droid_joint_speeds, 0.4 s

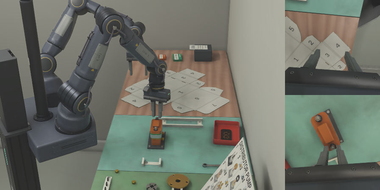R joints -19 29 -28 110 -16 45 151, 413 -265 972, -5 -7 -100, -57 82 -3, 20. L joints -10 42 22 86 -35 69 -80, 491 42 1043, 0 0 -100, -82 57 0, 65. Torso joints 580. Base. Camera -436 -1711 1911, 42 79 -45, 87 -49 -3

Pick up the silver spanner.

[0.53, -0.13, 0.34, -0.21, -0.15, 0.18, -1.70, 0.74, 0.00, 0.00, 0.00, 0.00, 0.00, 0.00, 0.00, 0.41, 0.000, 0.000, 0.000, 0.000]
